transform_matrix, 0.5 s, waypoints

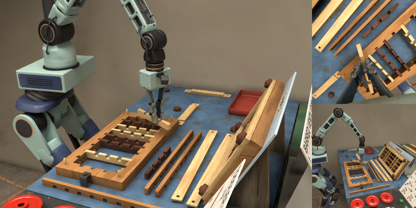R 484 -133 98, 0 0 -100, -57 -82 0, 11. Base. Camera 871 -1296 658, -29 88 -38, 95 30 -3
matrix: 0.824 -0.566 0.003 0.484 -0.566 -0.824 0.002 -0.133 0.001 -0.004 -1.000 0.098; gripper: 0.011
base: 0.000 0.000 0.000

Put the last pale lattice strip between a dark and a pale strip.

matrix: 0.988 -0.153 -0.001 0.404 -0.153 -0.988 0.000 -0.271 -0.001 0.001 -1.000 0.089; gripper: 0.000
